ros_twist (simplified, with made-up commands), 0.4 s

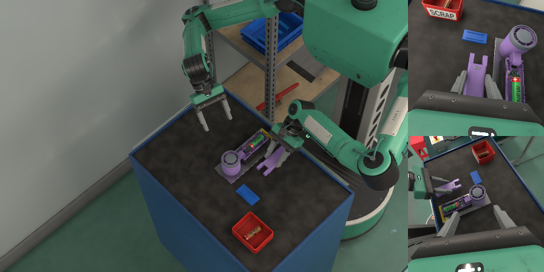R 536 -229 1135, 24 58 -78, 93 -38 0, 80. L 483 -30 1010, 63 -9 -78, -14 -99 0, 43. Camera 1341 544 2788, -37 -39 -84, -63 77 -8

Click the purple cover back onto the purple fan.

right_twist: {linear: {x: 0.000, y: 0.000, z: 0.000}, angular: {x: 0.00, y: 0.00, z: 0.00}}
right_gripper: {position: 0.080}
left_twist: {linear: {x: -0.005, y: -0.139, z: 0.124}, angular: {x: 0.00, y: 0.00, z: 0.00}}
left_gripper: {position: 0.033}
